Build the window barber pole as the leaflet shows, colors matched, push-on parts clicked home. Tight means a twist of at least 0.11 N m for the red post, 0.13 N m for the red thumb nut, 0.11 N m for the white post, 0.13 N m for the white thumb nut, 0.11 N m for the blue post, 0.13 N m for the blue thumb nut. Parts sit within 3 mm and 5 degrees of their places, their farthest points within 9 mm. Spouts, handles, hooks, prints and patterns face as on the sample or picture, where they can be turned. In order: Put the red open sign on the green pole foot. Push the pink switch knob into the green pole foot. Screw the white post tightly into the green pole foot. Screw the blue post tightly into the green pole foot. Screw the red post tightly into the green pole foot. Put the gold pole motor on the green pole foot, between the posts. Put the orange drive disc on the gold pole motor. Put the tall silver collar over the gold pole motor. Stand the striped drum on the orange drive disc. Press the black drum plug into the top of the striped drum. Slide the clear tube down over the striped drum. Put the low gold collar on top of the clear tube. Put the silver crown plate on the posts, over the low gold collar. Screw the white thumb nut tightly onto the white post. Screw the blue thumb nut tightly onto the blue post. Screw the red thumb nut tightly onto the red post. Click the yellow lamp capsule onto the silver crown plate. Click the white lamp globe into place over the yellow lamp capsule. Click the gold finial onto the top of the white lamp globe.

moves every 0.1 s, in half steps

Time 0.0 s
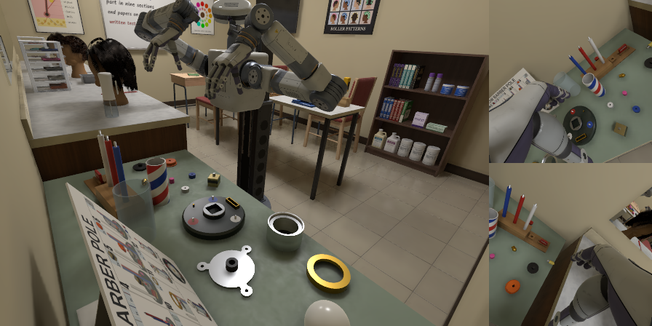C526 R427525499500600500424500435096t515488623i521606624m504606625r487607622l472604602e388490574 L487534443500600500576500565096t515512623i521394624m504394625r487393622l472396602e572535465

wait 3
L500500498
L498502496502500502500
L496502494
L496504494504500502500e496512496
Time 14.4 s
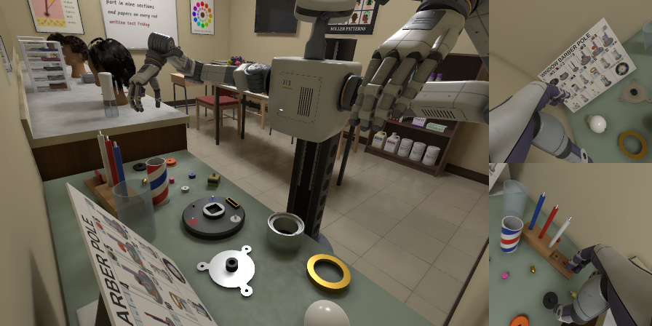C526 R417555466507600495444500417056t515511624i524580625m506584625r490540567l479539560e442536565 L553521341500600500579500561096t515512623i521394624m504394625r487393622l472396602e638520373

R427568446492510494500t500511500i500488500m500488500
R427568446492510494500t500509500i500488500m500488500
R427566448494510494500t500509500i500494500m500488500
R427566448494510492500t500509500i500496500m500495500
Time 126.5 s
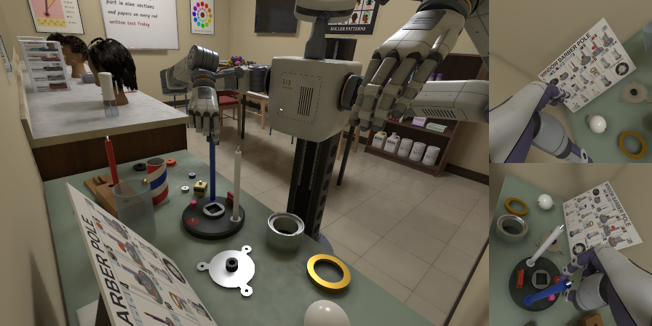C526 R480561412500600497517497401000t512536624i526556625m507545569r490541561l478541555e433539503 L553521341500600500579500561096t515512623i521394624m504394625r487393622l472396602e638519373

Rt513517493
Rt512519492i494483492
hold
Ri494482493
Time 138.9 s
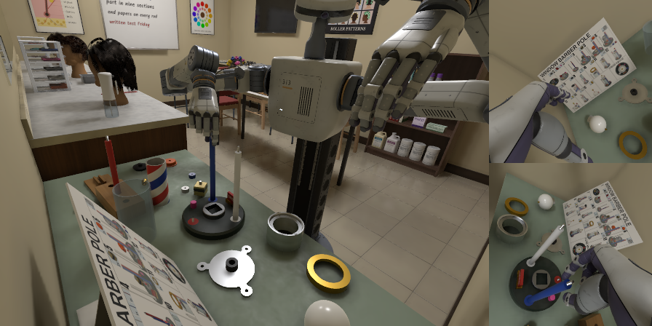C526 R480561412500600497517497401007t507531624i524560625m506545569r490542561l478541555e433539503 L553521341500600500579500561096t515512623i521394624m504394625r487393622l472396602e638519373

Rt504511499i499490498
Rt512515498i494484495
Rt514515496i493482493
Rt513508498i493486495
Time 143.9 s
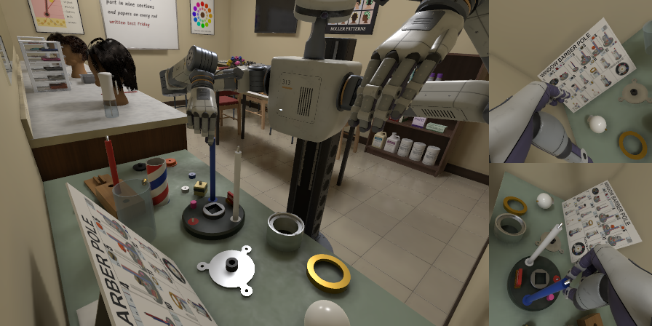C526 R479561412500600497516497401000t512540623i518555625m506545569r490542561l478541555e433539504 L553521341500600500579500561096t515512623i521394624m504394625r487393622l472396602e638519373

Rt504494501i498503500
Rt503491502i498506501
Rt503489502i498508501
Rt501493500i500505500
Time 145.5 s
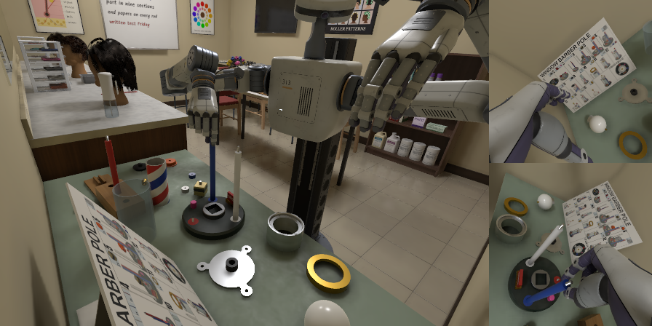C526 R480561412500600497517497401000t509539624i522556626m506545569r490542561l478541555e433539503 L553521341500600500579500561096t515512623i521394624m504394625r487393622l472396602e638519373

Rt512513494i497483492
hold
Rt510514494
Ri501485494
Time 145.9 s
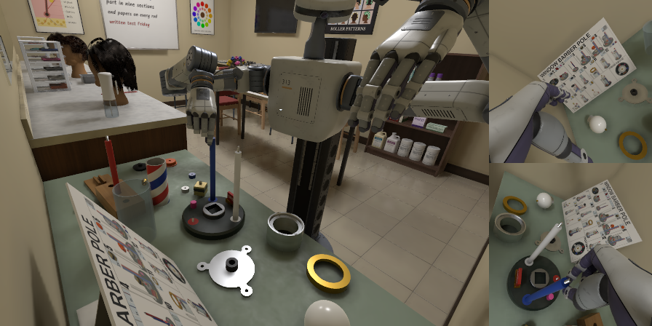C526 R479561412500600497516497401000t513541623i517554625m506545569r490542561l478541555e433539504 L552521341500600500579500561096t515512623i521394624m504394625r487393622l472396602e638519373

Rt503492502i498505501
Rt503489502i499508501
Rt502489502i499509501
Rt498494500i503505500
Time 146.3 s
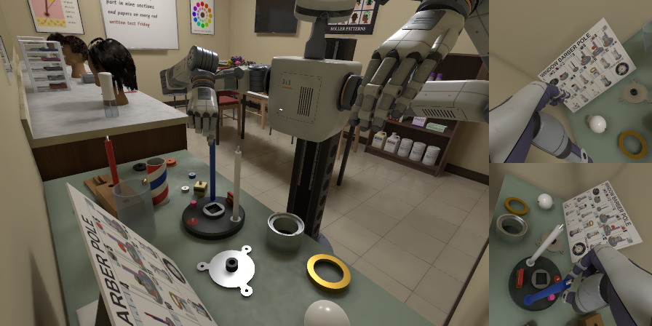C526 R480561412500600497517497401004t514532624i516559625m506545569r490542561l478541555e433539503 L553521341500600500579500561096t515512623i521394624m504394625r487393622l472396602e638519373

Rt492500500i508500500
Rt489504500i511496500
Rt490506500i509494500
R500500500t498509499i503492499
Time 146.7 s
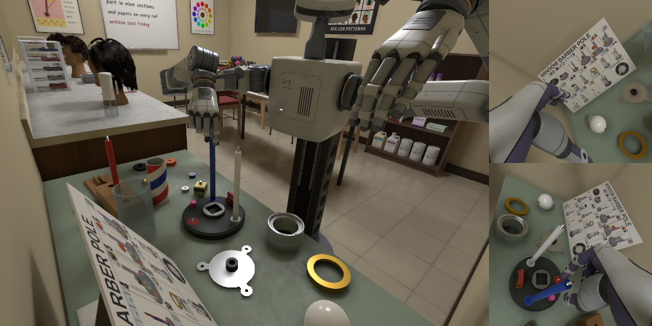C526 R480561412500600497517497401006t506532625i525560625m506545569r490542561l478541555e433539503 L553521341500600500579500561096t515512623i521394624m504394625r487393622l472396602e638519373

Rt507513499i496487497
Rt513516497i492483494
Rt514509499i493486495
Rt514508498i495487495
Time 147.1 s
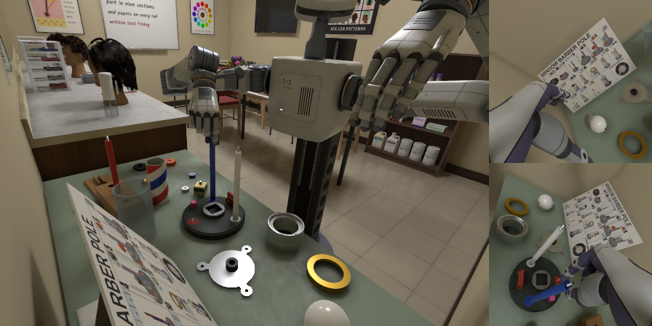C526 R480561412500600497517497401000t507540624i524555626m506545569r490542561l478541555e433539503 L553521341500600500579500561096t515512623i521394624m504394625r487393622l472396602e638519373

Rt514509497
Rt513511496i497486494
Rt511512495i496484492
hold
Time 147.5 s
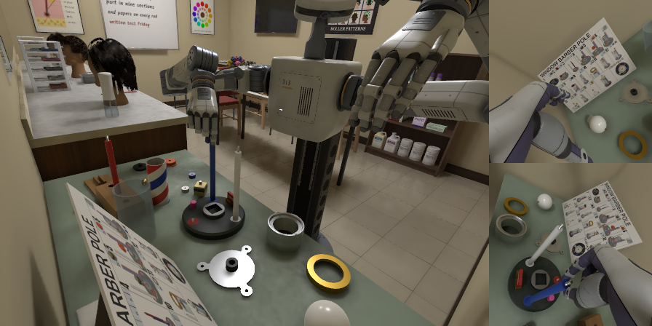C526 R480561411500600497516497401000t510540624i521556626m506545569r490542561l478541555e433539503 L553521341500600500579500561096t515512623i521394624m504394625r487393622l472396602e638519373

Rt511513494
Rt510513494
Ri501486494
Rt503491502i498504501
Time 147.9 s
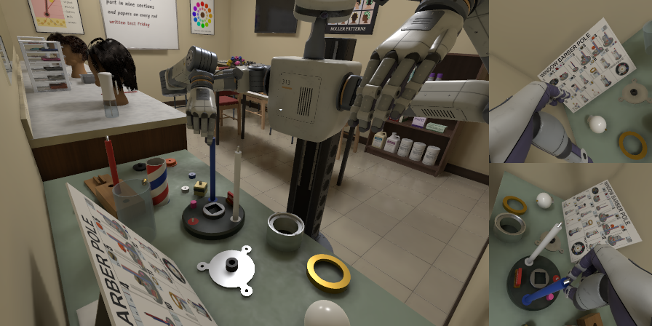C526 R479561411500600497516497401000t513543622i517553624m506545569r490542561l478541555e433539504 L552521341500600500579500561096t515512623i521394624m504394625r487393622l472396602e638519373

Rt503488502i498508501
Rt504487502i499509501
Rt501492501i501506500
Rt494499500i506502500
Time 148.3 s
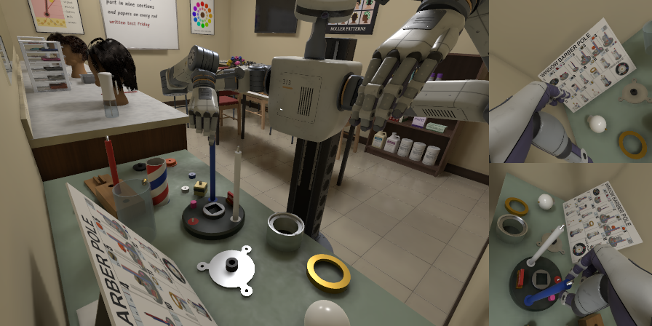C526 R480561412500600497517497401008t515530624i516561625m506545569r490542561l478541555e433539503 L553520341500600500579500561096t515512623i521394624m504394625r487393622l472396602e638519373

Rt489503500i510497500
Rt489506500i511494500
Rt495507500i506493500
Rt504511499i498490498
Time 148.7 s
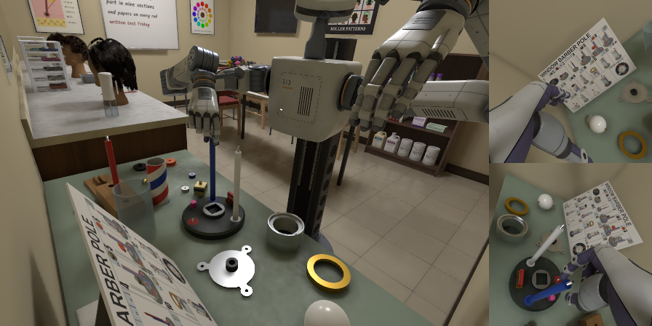C526 R480561412500600497517497401002t503534624i528557625m506545569r490542561l478541555e433539503 L553521341500600500579500561096t515512623i521394624m504394625r487393622l472396602e638519373

Rt511515498i493485495
Rt513515497i492482493
Rt513508498i494487495
Rt514509498
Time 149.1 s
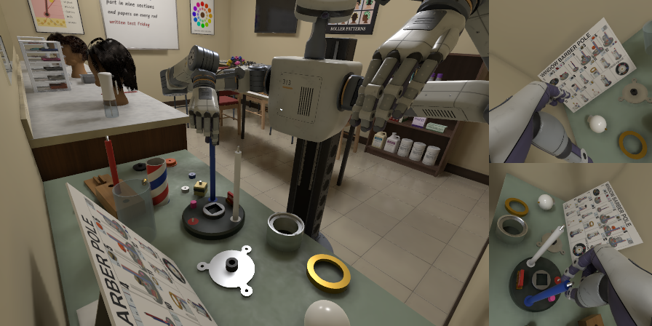C526 R480561412500600497517497401000t507539624i522556626m506545569r490542561l478541555e433539503 L553521341500600500579500561096t515512623i521394624m504394625r487393622l472396602e638519373

Rt513510497
Rt512512496i498486494
Rt511512495i498485493
Rt510513494i498484492
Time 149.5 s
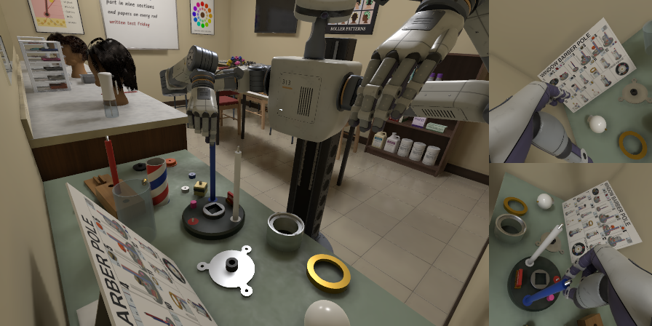C526 R479561412500600497516497401000t511539624i520556626m506545569r490542561l478541555e433539503 L553521341500600500579500561096t515512623i521394624m504394625r487393622l472396602e638519373

Ri499483493
Rt509514494
Ri501485494
Rt503492501i497505500
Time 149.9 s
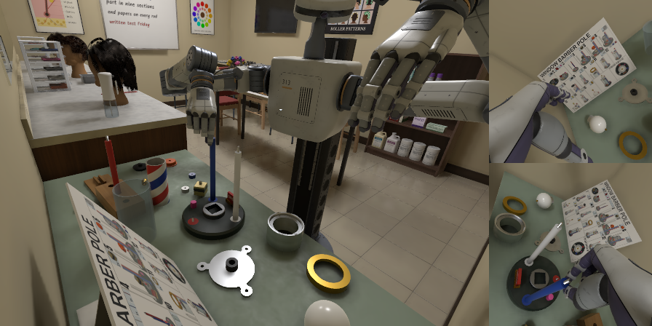C526 R479561411500600497516497401000t513542622i518554625m506545569r490542561l478541555e433539504 L552521341500600500579500561096t515512623i521394624m504394625r487393622l472396602e638519373

Rt503487502i497509500
Rt503487502i499509501
Rt498494501i504505501
Rt491501500i509499500
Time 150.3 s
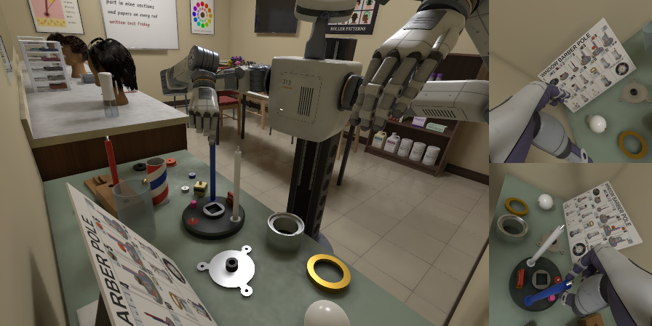C526 R480561412500600497517497401009t514530624i517562625m506545569r490542561l478541555e433539503 L553520341500600500579500561096t515512623i521394624m504394625r487393622l472396602e638519373

Rt488505500i511495500
Rt492507500i508494500
Rt500509500i501492499
Rt509513498i495487496
